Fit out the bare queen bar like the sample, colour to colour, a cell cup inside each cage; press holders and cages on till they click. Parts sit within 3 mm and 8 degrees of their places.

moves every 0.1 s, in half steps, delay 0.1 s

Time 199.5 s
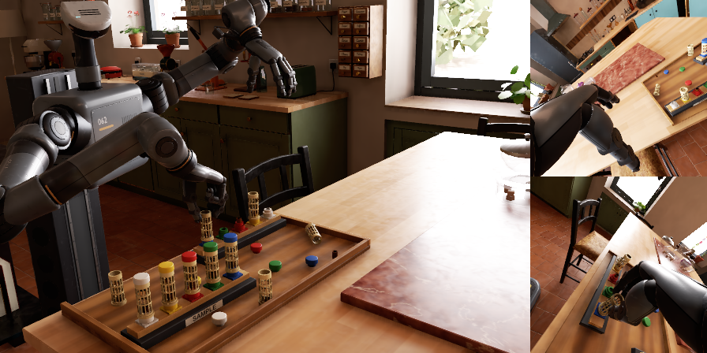C518 R461612526499600504572498569023t516527624i525568625m506566624r486543557e364596493 L498558612500600500420500560096t517513622i529394623m506393625r482393621e461544706

R499476502496502498500t501508499
R499486502493500497500
Rt500505500i500495500m500495500
Ri500496500m500495500
R500502500t500502500m500495500
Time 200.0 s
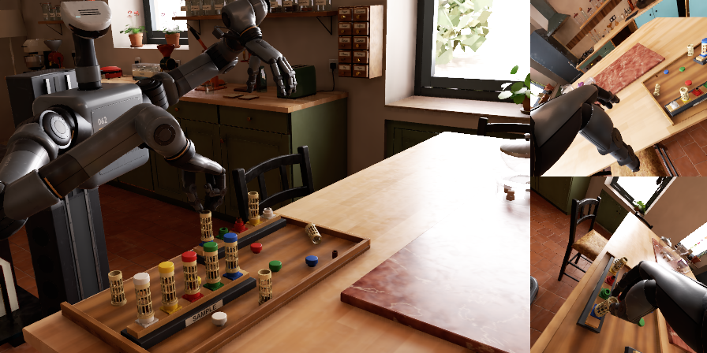C518 R461607526500600500573499569011t517534623i525561624m506562624r487540567e365595492 L498558612500600500420500560096t517513622i529394623m506393625r482393621e461544706

R500504500t500502500m500499500
R500508500t500506498i500497499m500498499r500500498
R498514499t500501500i500499500m500499500r500500499
R497524496t500504499i500498500m500497500r500500498
R496534494t501504499m500498500r500500497
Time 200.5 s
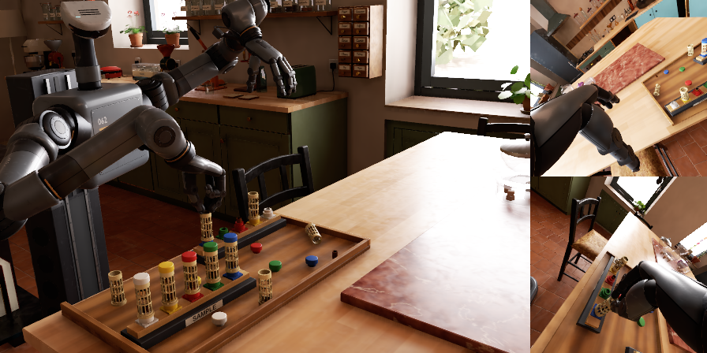C518 R461608526501600501573499569003t517538623i524557624m506557624r487540566e364595493 L498558612500600500420500560096t517513622i529394623m506393625r482393621e461544706

R497540492m500498499
R498544490t501506498i500499500r500500497
R496546489t501506498r500500497
Rt501505498i500501500
R506504492502500501500t501506498i500500501r500500497
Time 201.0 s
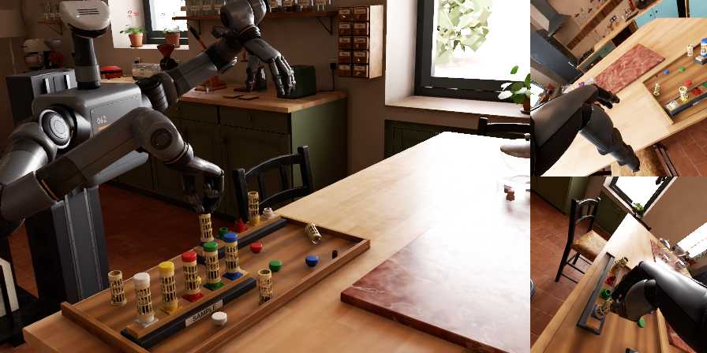C518 R460609527503600501573497568002t516536623i524555623m506555623r487540561e363596493 L498558613501600500420501560096t517513622i529394623m506393625r482393621e461544706

Rr500501498
Ri500498500r500501498
Ri500499499r500501499
R499508502497500501500r500501499
R502506501 L502502501
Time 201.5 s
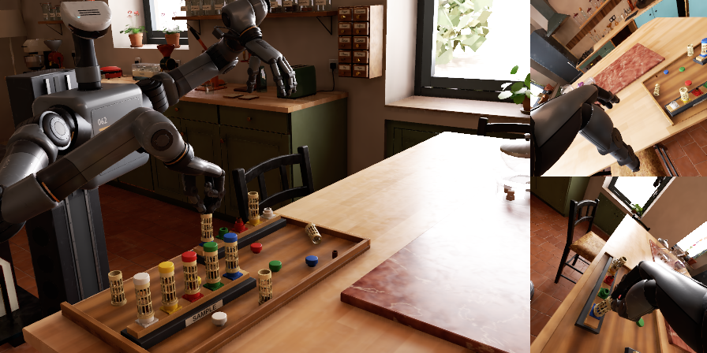C518 R461608526503600502573496568000t517539622i524555624m506555623r487541558e363596493 L498558612500600500420500560096t517513622i529394623m506393625r482393621e461544706

hold
R502504501t501501500i500501500m500501500r500500501 L503502499
R502498501498498504500t500496501i500505501m500505501r500499503
R502490501495498506500t500488502i501511502m500511502r500499505
R502484501t500484502i501514501m500514502r500499506
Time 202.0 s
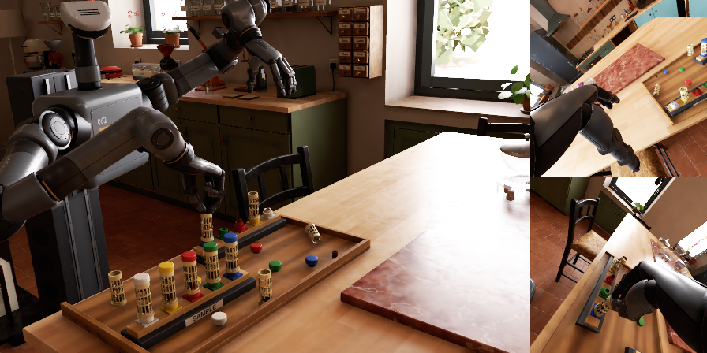C518 R461608526502600501573498569000t517540622i524556624m506556623r487542559e364595493 L498558612500600500420500560096t517513622i529394623m506393625r482393621e461544706

R501482503499500502500t500487501r500500506
R497488501r500500504
hold
L499500497
hold
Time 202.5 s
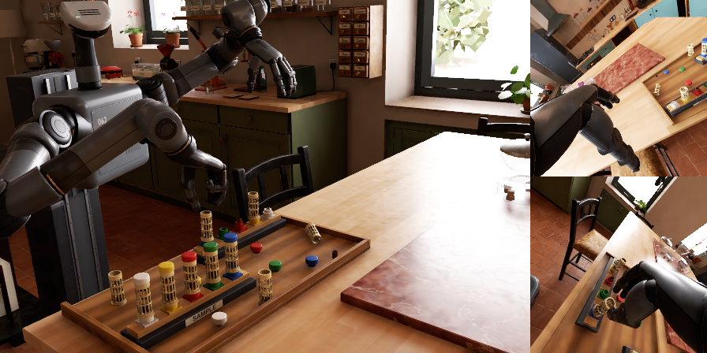C518 R461605526500600499573501569029t517524624i526570625m506570625r487541567e366593492 L498558612500600500420500560096t517513622i529394623m506393625r482393621e461544706

R500502500t500502500m500499499
R499506502501502498500t500501500i500498500m500498500
R498510504 L499500502
R496516503m500499500
R500520500502500501500
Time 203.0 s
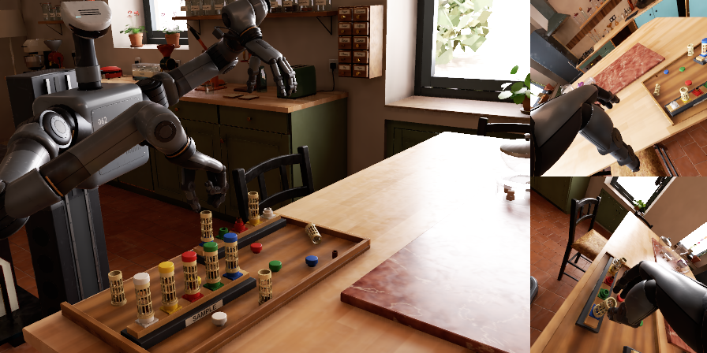C518 R461607526500600500573500568026t517525624i525568625m506568625r487541567e365594492 L498558612500600500420500560096t517513622i529394623m506393625r482393621e461544706

R500520500
R500520500t500503500i500497500m500496500
R500516500t500505500i500495500m500495500
R500512500m500495500
R500506500t500504500i500495500m500495500
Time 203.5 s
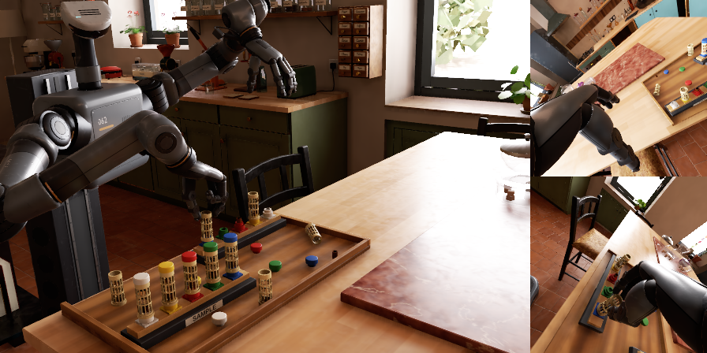C518 R461611526500600501573500568021t517527624i525566625m506565625r487541567e364596493 L498558612500600500420500560096t517513622i529394623m506393625r482393621e461544706

R500504500t500502499i500499499m500499499
Rr500500498
R500500500
R500494500r500500497
R500490500
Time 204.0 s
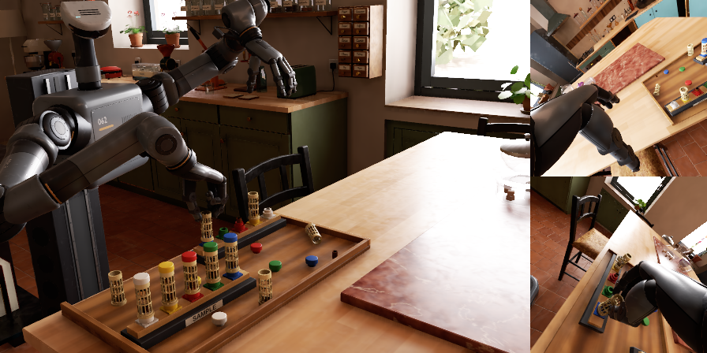C518 R461612526500600501573500568020t517528623i525565624m506564624r487541565e364596493 L498558612500600500420500560096t517513622i529394623m506393625r482393621e461544706

hold
hold
hold
Rt500502500i500499500
R500498500500498500500t500501500i500499500m500499500
Rt500499500i500501500m500501500
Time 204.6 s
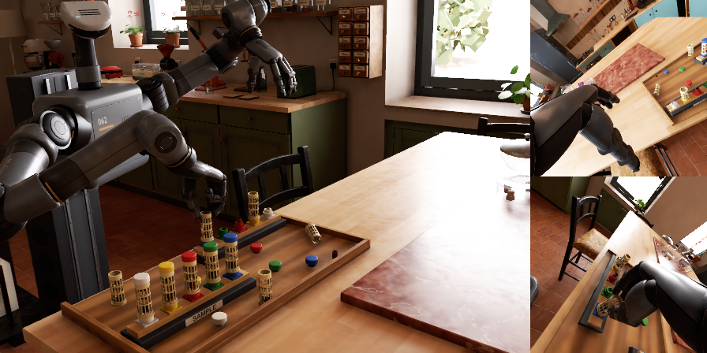C518 R461611526500600501573500568020t517528623i525565624m506564624r487541563e364596493 L498558612500600500420500560096t517513622i529394623m506393625r482393621e461544706

Rt500498500i500502500m500502500
Rt500498500i500503500m500503500
R498498499t500497500i500503500m500503500
R498486499t500496500i500504500m500505500r500500501
R500474500500502500500m500505500r500500502
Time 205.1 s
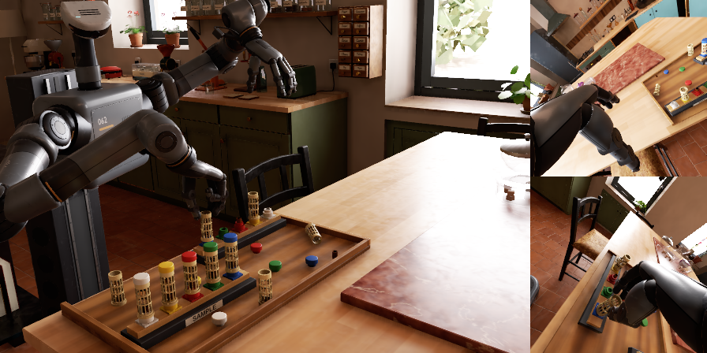C518 R461610526500600501573500569026t517525624i525568624m506567624r487541563e364596493 L498558612500600500420500560096t517513622i529394623m506393625r482393621e461544706

R500470500r500500503
R499476502i500501500
R499486502
R500496500
hold
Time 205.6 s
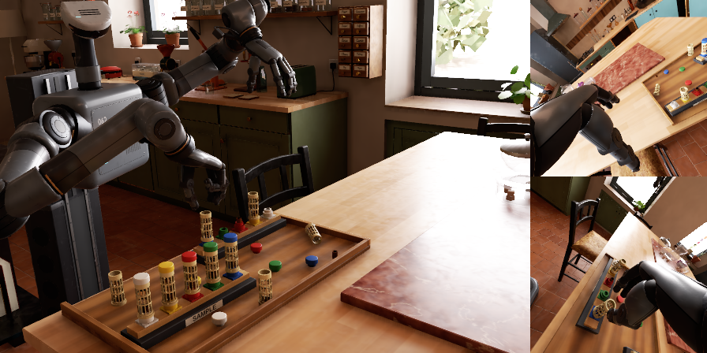C518 R461605527500600501573500568032t517522623i526571624m506572624r487541566e366594492 L498558612500600500420500560096t517513622i529394623m506393625r482393621e461544706

hold
Ri500501500
Rt500496501i501506502m500496498
Rt500486502i502516503m500484488
Rt500474501i503526501m500474470
Rt500471498i502527498m500477461
Rt501478496i502518496m500489469
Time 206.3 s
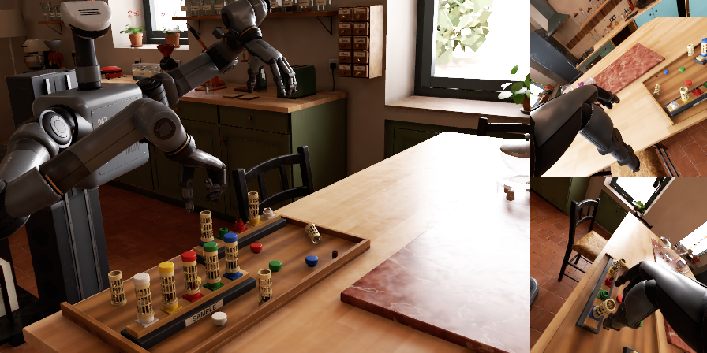C518 R461605526500600501573500568057t517498625i528597626m506546596r487541566e366594492 L498558612500600500420500560096t517513622i529394623m506393625r482393621e461544706

Rm500498481
Rm500500491
Rm500500495
hold
R492498489t500512502i500496500
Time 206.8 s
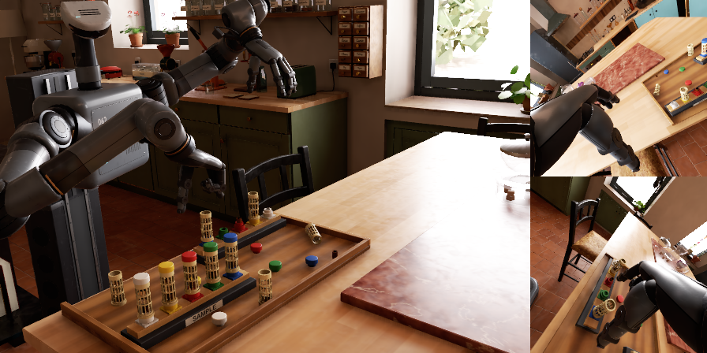C518 R461605526500600501573500568069t517487622i529602625m506544576r487541566e366594492 L498558612500600500420500560096t517513622i529394623m506393625r482393621e461544706

R481494471t499517500i499491500
R466496451t499517497i499490500
R453502436t500513491
R448512429t500512486i499493493
R448524427t500511488i499490487
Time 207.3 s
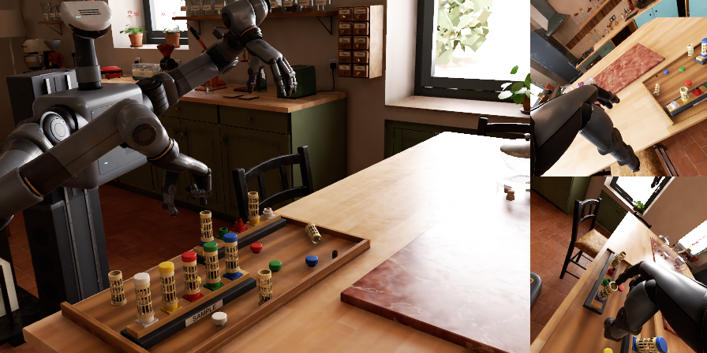C518 R453605515500600501573499568042t517509618i528590625m506544575r487541566e358593492 L498558612500600500420500560096t517513622i529394623m506393625r482393621e461544706

R456540435t500510493i499489485
R462558444t500510497i499490489
R471568458t500511499i499490495
R480574473t500504500i499490499
R489566486t500501500
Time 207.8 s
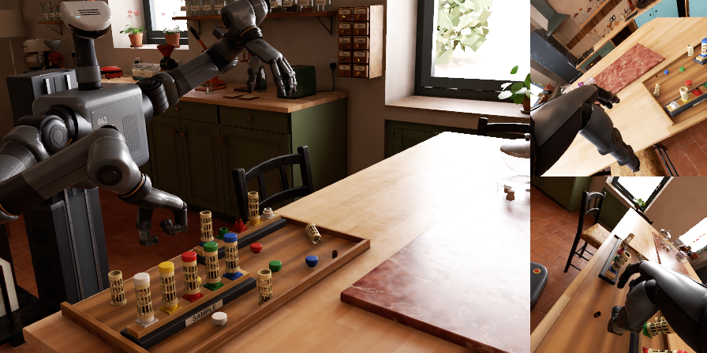C518 R442621499500600501573499568015t517526608i526570609m506544575r487541566e344600497 L498558612500600500420500560096t517513622i529394623m506393625r482393621e461544706

R496550494t500498500i499495500
R498530499t500499500i499496500
R500514500t500502500
Rt500504500
Rt500501499i500498499
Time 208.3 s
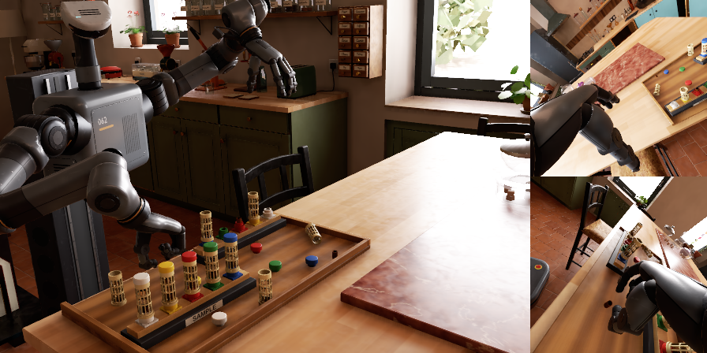C518 R441628498500600501573500568011t517526608i526564609m506544575r487541566e343602499 L498558612500600500420500560096t517513622i529394623m506393625r482393621e461544706

Rt501505498i500494497m500500498r500500498
Rt500500499i500499500m500500499r500499500
Rt501504499i500497499m500500498r500500499
R500510500t500500501i501504502m500500501r500500501
R500528500r500500501
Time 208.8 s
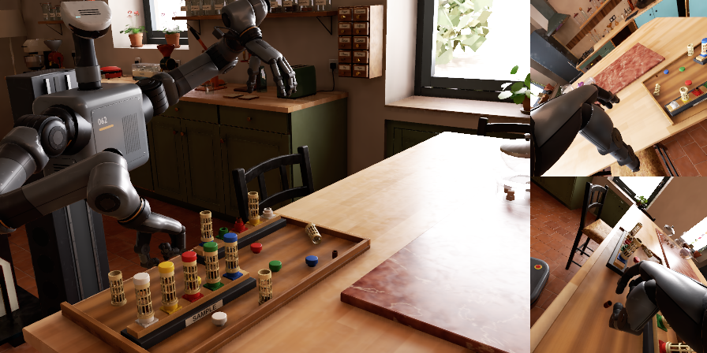C518 R441628498500600500573500568006t518529606i525561608m506544574r487540566e343602499 L498558612500600500420500560096t517513622i529394623m506393625r482393621e461544706

R500540500
R500540500i500501500
R500530500t500505500i500495500
R499518502
R499508502i500495500
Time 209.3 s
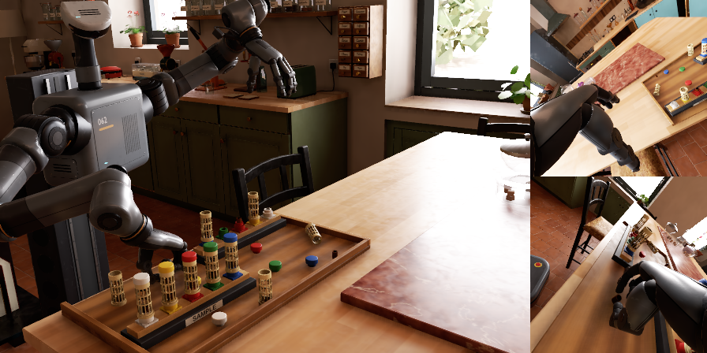C518 R442637498500600501573500568005t518531607i525562609m506544575r487540567e342605500 L498558612500600500420500560096t517513622i529394623m506393625r482393621e461544706

Ri500495500
Rt500501500i500495500
Rt500498499i500499499
Rm500500498r500500498
Rt500502499i500498499m500500497
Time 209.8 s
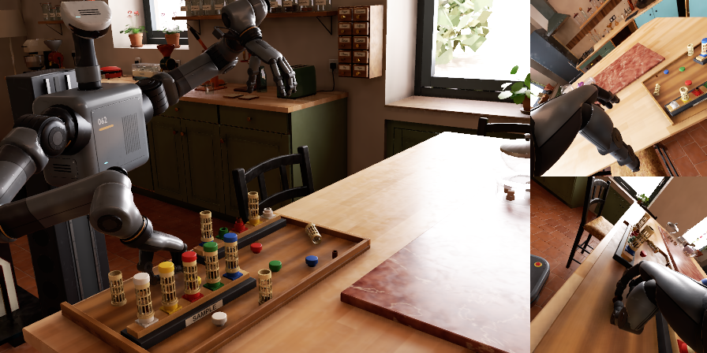C518 R441638498500600501573500568002t517532607i525557609m506544575r487540567e342605501 L498558612500600500420500560096t517513622i529394623m506393625r482393621e461544706

Rr500500497
Rt500502500m500500498
hold
R502486501500504500500
R503464504500510500500
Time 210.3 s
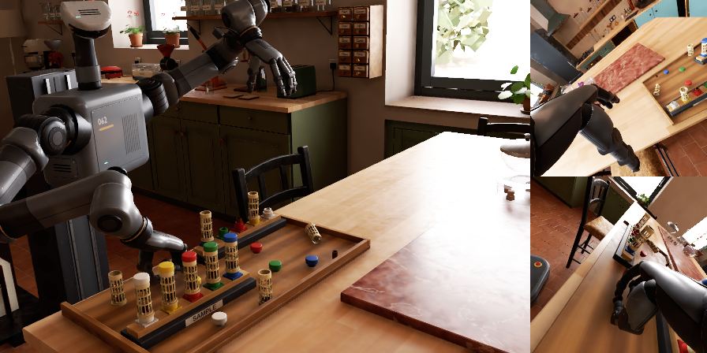C518 R441638498500600501573500568001t517533607i525556609m506544571r487540564e342605501 L498558612500600500420500560096t517513622i529394623m506393625r482393621e461544706

R511442514500514500500
R525428532500516500500
R536424546500516500500
R543428554500514500500
R546434557500514500500
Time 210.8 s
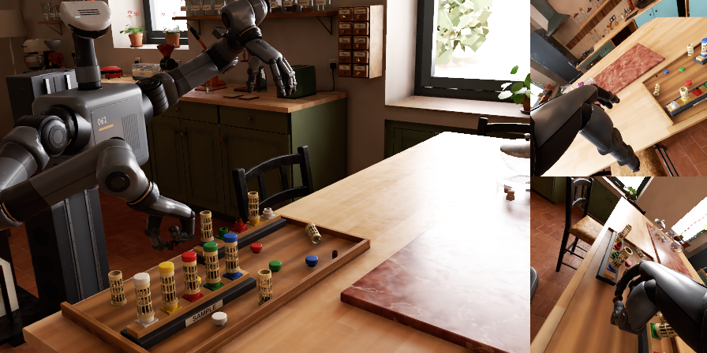C518 R447621506500600500582500558001t517533607i525556609m506544571r487540563e345601498 L498558612500600500420500560096t517513622i529394623m506393625r482393621e461544706

R547438560500516500500
R548440563500516500500
R550442563501514498500
R551452566501514498500
R553466570501516498500
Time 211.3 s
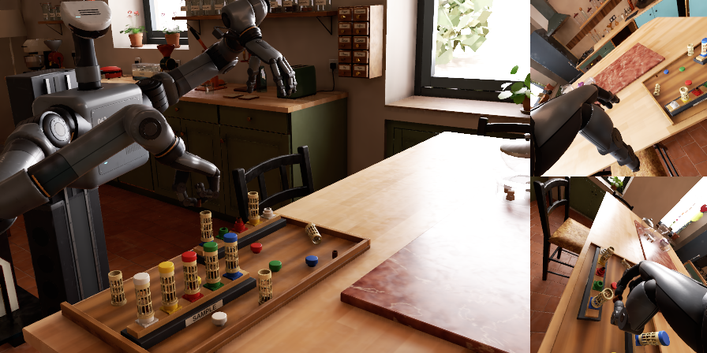C518 R461604523500600500589500545001t517533607i525556609m506544571r487540563e359594492 L498558612500600500420500560096t517513622i529394623m506393625r482393621e461544706

R548498563501516498500
R536544546500516500500
R520576527500514500500
R507586512501514498500
R499576502501516498500
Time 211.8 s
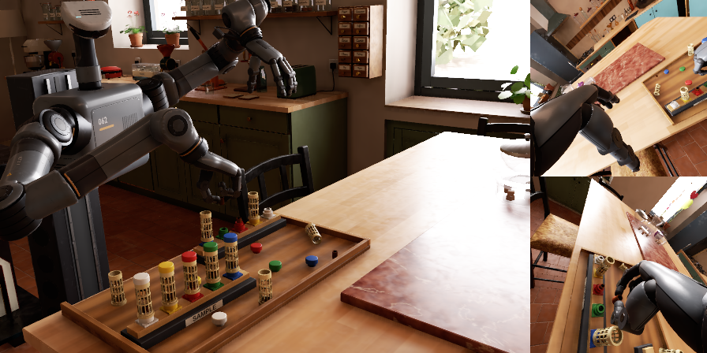C518 R471612535499600500595501532001t517533607i525556609m506544571r487540563e371595493 L499558612500600500420500560096t517513622i529394623m506393625r482393621e461544706

R498556499501516498500
R497534501500512500500
R499516502
R500504500
hold
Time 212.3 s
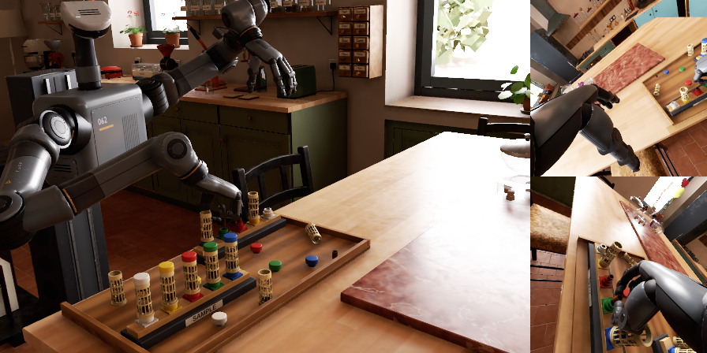C518 R470623536500600501598500522001t517533607i525556609m506544571r487540563e367601495 L498558612500600500420500560096t517513622i529394623m506393625r482393621e461544706

hold
hold
R501504498
R499510497
R499510497
R501506498
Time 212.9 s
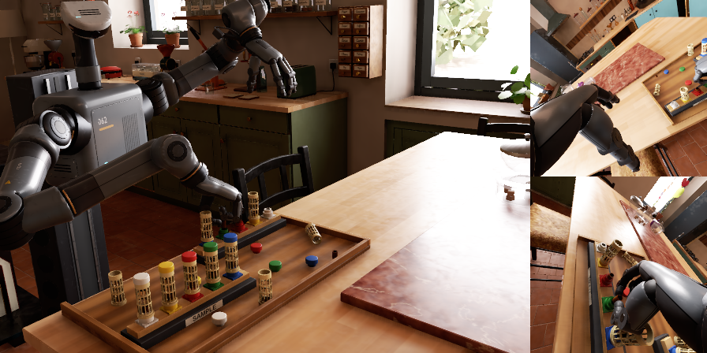C518 R470625535500600501597500522001t517533607i525556609m506544571r487540563e367601495 L498558612500600500420500560096t517513622i529394623m506393625r482393621e461544706

R500506500
hold
R500506500
R500506500
hold
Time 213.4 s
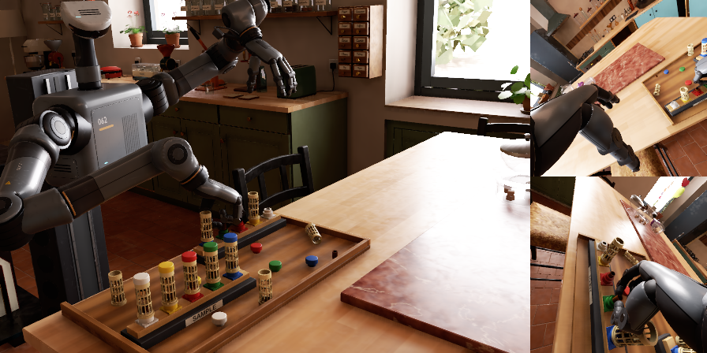C518 R470626535500600500597500522001t517533607i525556609m506544571r487540563e367601495 L498558612500600500420500560096t517513622i529394623m506393625r482393621e461544706

hold
hold
R500502500
R500504500
R500504500500498500500t500501500i500499500
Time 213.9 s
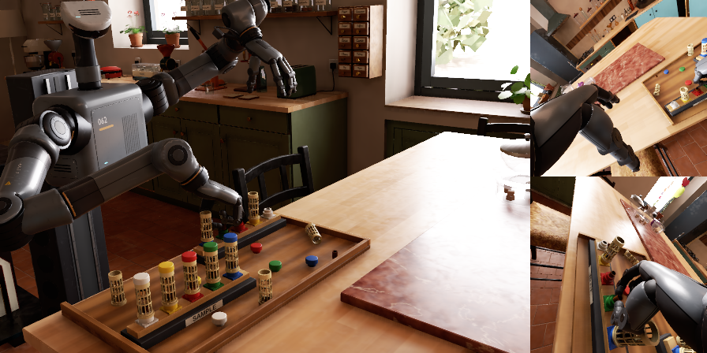C518 R470627535500600500597500522001t517533607i525556609m506544571r487540563e367602495 L498558612500600500420500560096t517513622i529394623m506393625r482393621e461544706

Rt500499500i500501500
R500502500500498500500t500498500i500502500
Rt500497500i500503500
Rt500497500i500503500
R498496499t500494501i501507501m500500501r500500501
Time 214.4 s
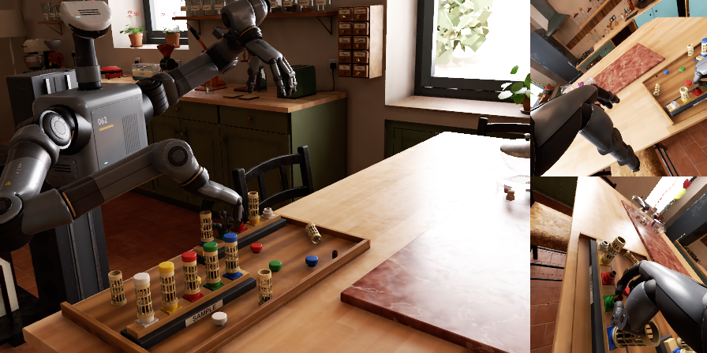C518 R471627535500600500597500524003t517531607i525558609m506544571r487540563e367602495 L498558612500600500420500560096t517513622i529394623m506393625r482393621e461544706

R498474499i501508501m500500502r500500502
R503446499i500505500m500500503
R512422497i500501499r500500502
R528414493500498500500t500502500i500497500m500500502
R553430485t500501499i500498499m500500501
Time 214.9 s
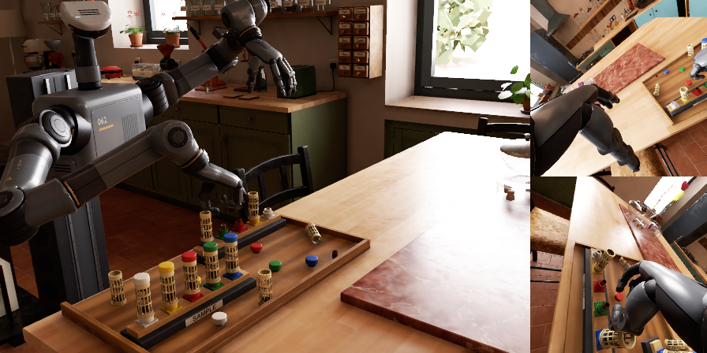C518 R472614534500600500597500524012t517526608i526565609m506544574r487540566e370598494 L498558612500600500420500560096t517513622i529394623m506393625r482393621e461544706

R576456479500498500500t500502500m500500499r500500499
R592484475500496500500t500502500i500499500m500500497r500500498
R594504474i500501501m500500501r500500501
R593516476i500499500m500500501r500500501
R591524477499498497500t500501500i500499500m500500502r500500502
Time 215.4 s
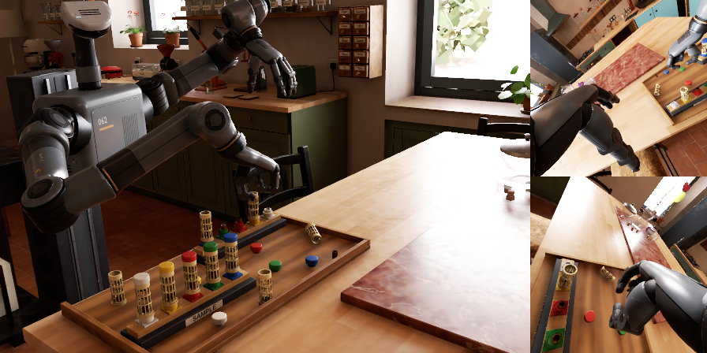C518 R494607528499600501597501526008t517529608i525563609m506544574r487540566e390593497 L499558612500600500420500560096t517513622i529394623m506393625r482393621e461544706

R589534476m500500499r500501500
R587540475499498497500i500499500m500500498r500500498
R587544475498498499500t500501500i500501500m500500501r500500501
R584548476498498499500i500501500m500500501r500500501
R576550479499498497500r500500501
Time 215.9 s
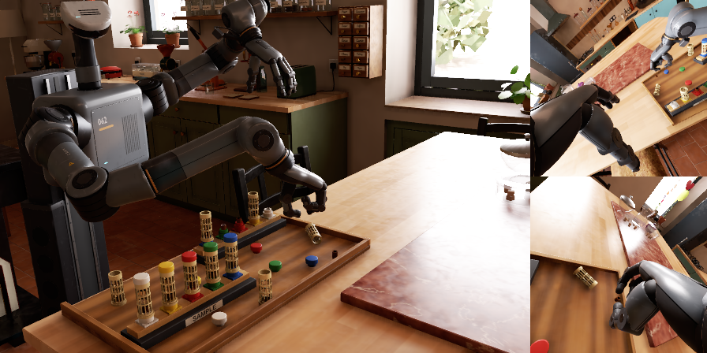C518 R518616522499600500596501528007t517529608i525562609m506544574r487540566e408592506 L498558612500600500420500560096t517513622i529394623m506393625r482393621e461544706

R566552483499498497500
R544546486499498497500
R527536491499498497500
R512522494
hold
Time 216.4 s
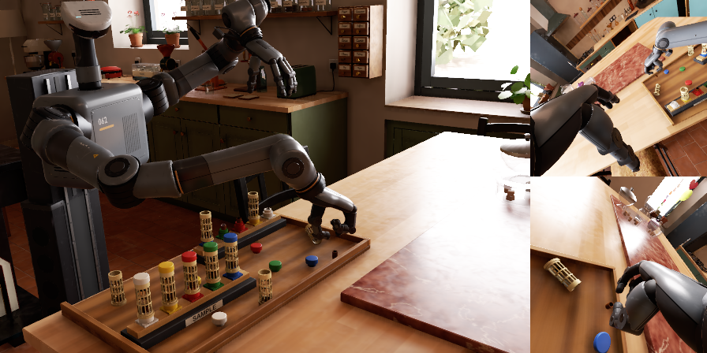C518 R532628518500600501595500531007t517530608i525563609m506544575r487540567e422590518 L498558612500600500420500560096t517513622i529394623m506393625r482393621e461544706

hold
hold
R498512499
R498524499
R500528500
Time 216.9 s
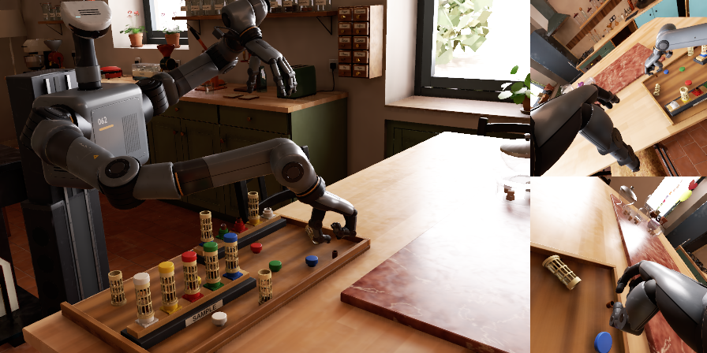C518 R531630518500600500595500531007t517530608i525563609m506544575r487540567e421590518 L498558612500600500420500560096t517513622i529394623m506393625r482393621e461544706

R501526498
R500524500
R499520502
R500516500
R501512498
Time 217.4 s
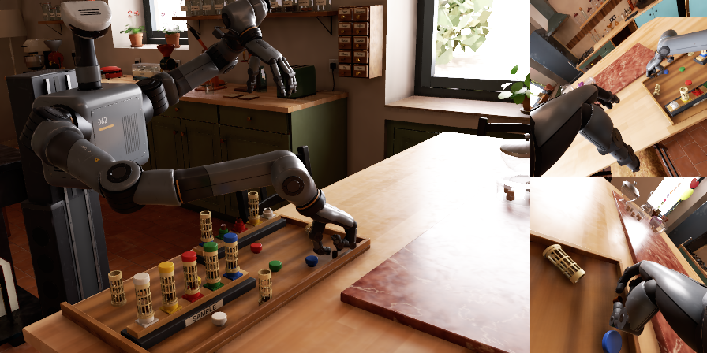C518 R532637518500600500595500530007t517530608i525563609m506544575r487540567e421593519 L498558612500600500420500560096t517513622i529394623m506393625r482393621e461544706

R501508498
R502504496
R502502496
hold
hold
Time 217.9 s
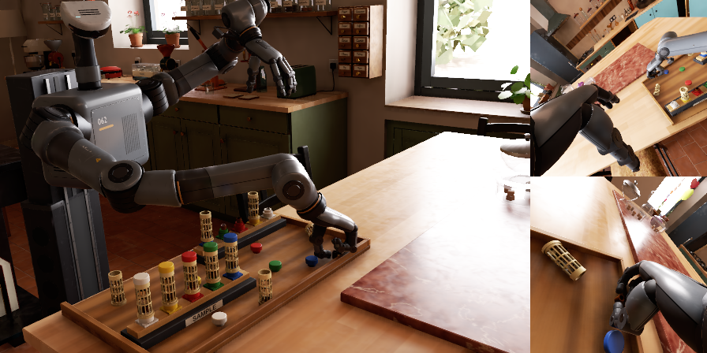C518 R532638518500600500595500531007t517530608i525562608m506544575r487540567e421593520 L498558612500600500420500560096t517513622i529394623m506393625r482393621e461544706

Rt500502500i500498501
Rt500505500i500496501
Ri500495500
Ri500495500
Rt500503500i500495500
Rt500499499i500499499m500500499r500500499
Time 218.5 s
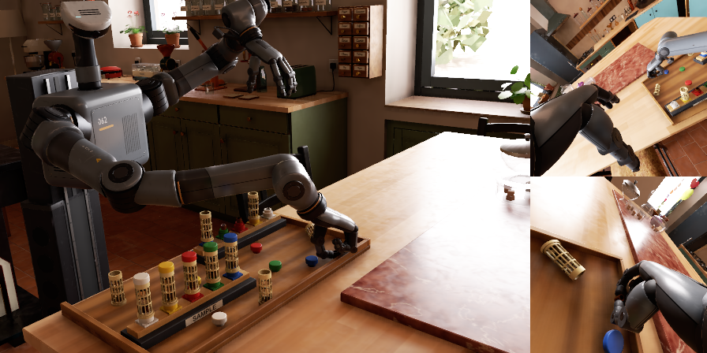C518 R532638517500600500595500531000t517534608i525558609m506544575r487540567e422593520 L498558612500600500420500560096t517513622i529394623m506393625r482393621e461544706

Rm500500498r500500498
Rm500500497r500500497
Rt501503499i500498499
Ri500498500
Rm500500499
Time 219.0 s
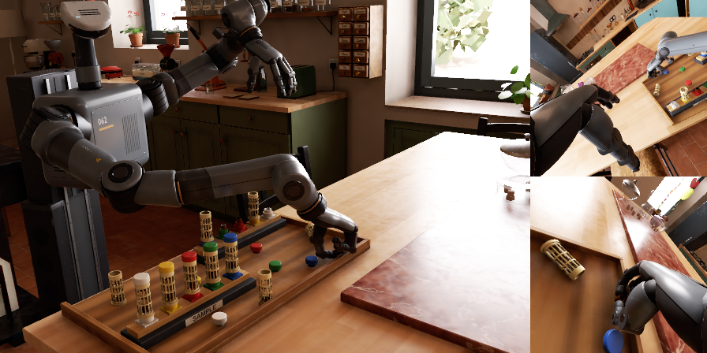C518 R532638517500600500595500531001t517533607i525557609m506544572r487540564e422593520 L498558612500600500420500560096t517513622i529394623m506393625r482393621e461544706

Rt500501500
hold
R497496501
R489480515500504500500
R476460531500506500500
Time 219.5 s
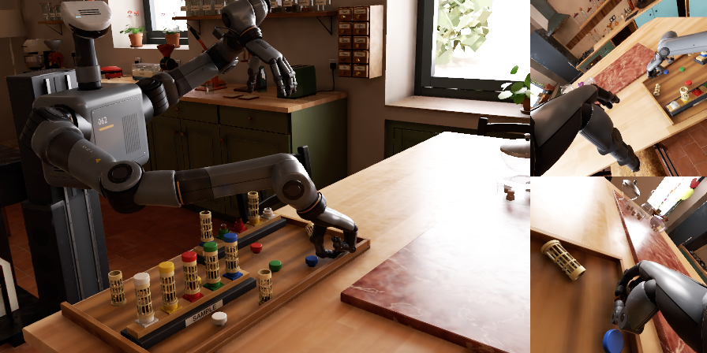C518 R531636518500600500596500529000t517534607i525557609m506544571r487540564e420594518 L499559612500600500420500560096t517513622i529394623m506393625r482393621e461544706

R461442550500508500500e459508461
R450432563500508500500e461504461
R446432572500508500500e468502469
R445434574502508501500
R444438575501508503500
